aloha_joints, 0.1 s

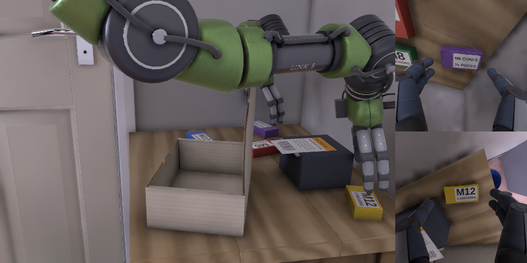R joints -18 41 50 32 -63 111, 723 33 79, 17 -4 -98, -24 -97 0, 105, tips 0 -62 145, 12 61 147, -12 61 147. L joints 16 31 63 -41 -90 -81, 639 458 58, 16 7 -99, -39 92 0, 101, tips 0 59 146, 12 -58 147, -12 -58 147. Torso joints 593. Base. Camera 361 -601 377, 9 94 -33, 100 -9 0
[0.277, 0.541, 1.104, -0.711, -1.573, -1.411, 0.80, 0.000, 0.059, 0.146, 0.012, -0.058, 0.147, -0.012, -0.058, 0.147, -0.320, 0.710, 0.872, 0.557, -1.106, 1.935, 0.84, 0.000, -0.062, 0.145, 0.012, 0.061, 0.147, -0.012, 0.061, 0.147, 0.593, 0.000, 0.000, 0.000]

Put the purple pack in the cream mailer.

[0.277, 0.548, 1.003, -0.713, -1.501, -1.349, 0.76, 0.000, 0.058, 0.146, 0.012, -0.056, 0.147, -0.012, -0.056, 0.147, -0.320, 0.710, 0.872, 0.557, -1.106, 1.934, 0.84, 0.000, -0.062, 0.145, 0.012, 0.061, 0.146, -0.012, 0.061, 0.146, 0.593, 0.000, 0.000, 0.000]
